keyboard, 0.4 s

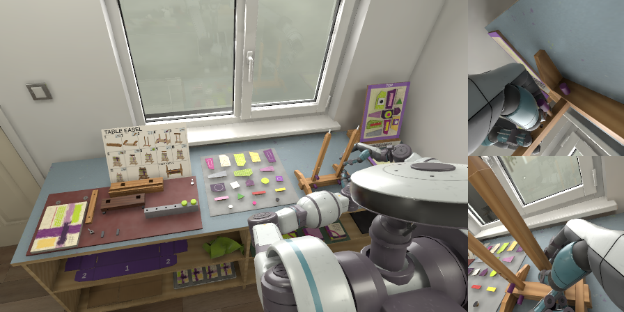R 583 951 1046, -80 58 -15, -20 -1 98, 14, tips 21 42 153, 30 76 154, 7 77 155. L 588 1020 1024, -15 2 99, -90 -41 -13, 0, tips 13 -59 148, 25 -64 153, 9 -56 78. Base. Camera 1112, 1 67 75, 100 -2 0

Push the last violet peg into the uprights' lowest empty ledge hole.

R> x14 L> d6 r2 s5 thumb -2 14 6 index -2 -14 7 middle 0 0 6
